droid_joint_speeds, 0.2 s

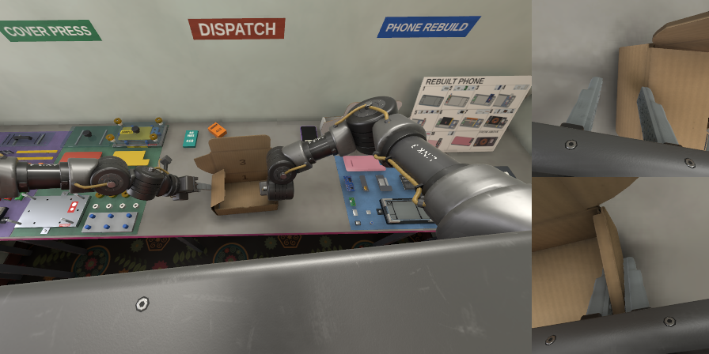R joints 69 7 -118 96 -60 -51 -2, 473 -72 22, 47 0 -88, 0 -100 0, 9. L joints 73 47 -119 110 -16 -19 -52, 467 187 75, 29 -49 -82, -17 -87 46, 40. Torso joints 853. Base. Head -6 60. Camera 114 -7 732, 50 -5 -87, -10 -100 0

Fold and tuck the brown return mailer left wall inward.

[0.00, 0.02, -0.01, 0.00, 0.04, 0.00, -0.04, 0.92, -0.30, -0.18, 0.13, 0.04, 0.55, -0.36, -0.48, 0.56, 0.000, 0.000, 0.000, 0.00, 0.00, 0.00]
